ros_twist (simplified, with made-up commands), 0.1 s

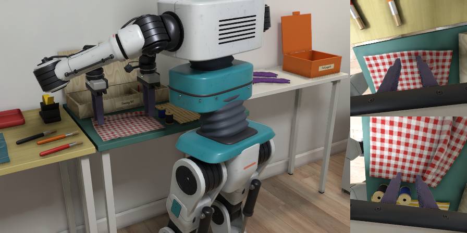R 354 32 39, 0 0 -100, 97 -25 0, 36. L 421 227 40, 0 0 -100, 97 -25 0, 40. Base. Camera -813 889 580, 71 -60 -36, -65 -76 -2

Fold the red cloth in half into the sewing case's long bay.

right_twist: {linear: {x: 0.003, y: -0.009, z: -0.055}, angular: {x: 0.00, y: 0.00, z: 0.00}}
right_gripper: {position: 0.036}
left_twist: {linear: {x: -0.002, y: -0.010, z: -0.049}, angular: {x: 0.00, y: 0.00, z: 0.00}}
left_gripper: {position: 0.040}
cmd_vel: {linear: {x: 0.000, y: 0.000}, angular: {z: 0.00}}
